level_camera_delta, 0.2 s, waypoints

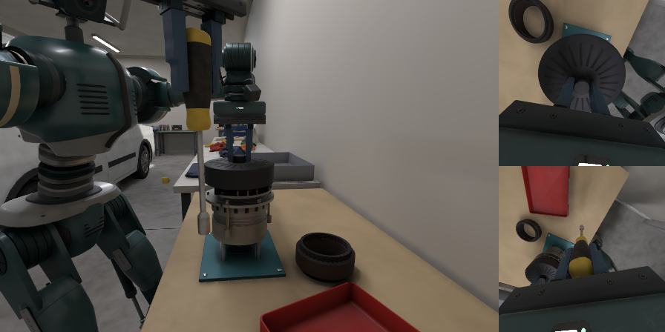R -58 -39 279, 1 100 2, -71 2 -70, 29. L -22 85 551, 0 100 0, -99 0 -11, 29. Base. Camera 327, 0 19 98, 100 0 0

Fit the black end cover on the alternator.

R500499500500499500471 L500522500500501500471 B500500500
